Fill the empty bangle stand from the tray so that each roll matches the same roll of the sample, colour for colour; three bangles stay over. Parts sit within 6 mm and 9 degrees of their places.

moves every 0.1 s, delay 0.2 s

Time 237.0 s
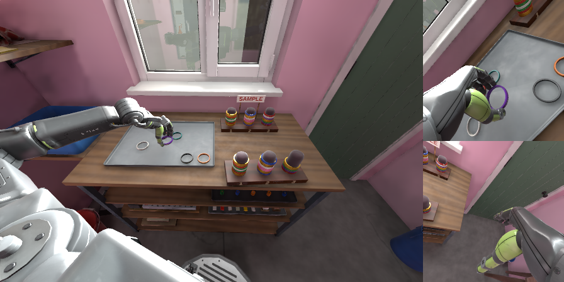C543 R632538292500600499538501592096t515488623i521606624m504606625r487607622l472604602e633537211 L453603367500600500471501404053t516487625i521418626m504419626r488424622l472423609e385554295 E523543

L551485484499502500500e526497532
L552486484499503500500e532496534
L552488485e536493534
L552490485500503500500
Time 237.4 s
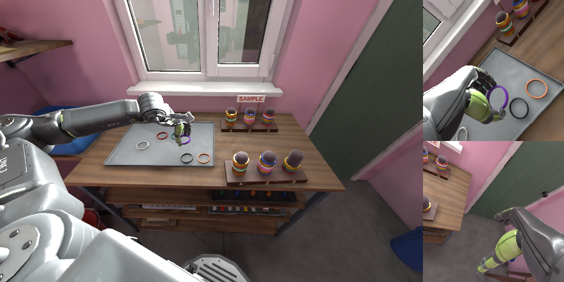C543 R632538292500600499538501592096t515488623i521606624m504606625r487607622l472604602e633537211 L478595360500600500468500405053t515487625i521419625m504419625r488425622l472423609e397552311 E523543

L553490485500503500500
L553490486500503500500
L553491486
L553493486500502500500
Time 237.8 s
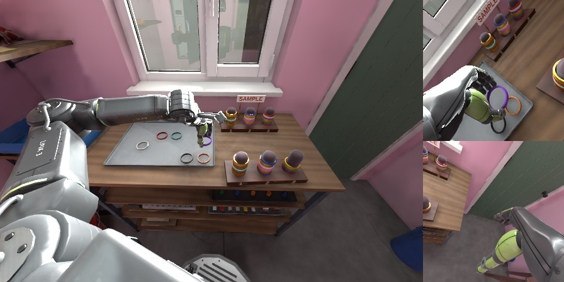C543 R632538292500600499538501592096t515488623i521606624m504606625r487607622l472604602e633537211 L501591354500600500464500407053t515487625i521419625m504419625r488425622l472423609e415549325 E523543

L553494487500503500500
L553495487501503499500
L552495488501503499500
L553496488
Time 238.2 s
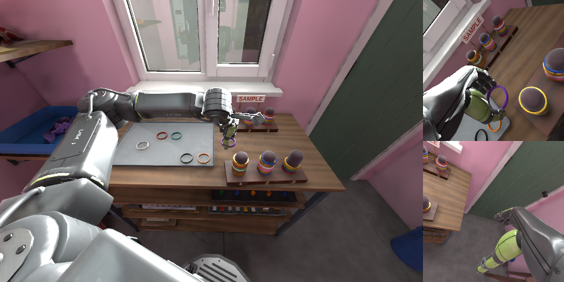C543 R632539292499600499538501592096t515488623i521606624m504606625r487607622l472604602e632537211 L524589349500600500461500408053t515487625i521419625m504419625r488425622l472423609e438547333 E523543

L552497489500502500500
L553498489500502500500
L553498490501502499500
L553499491501502499500
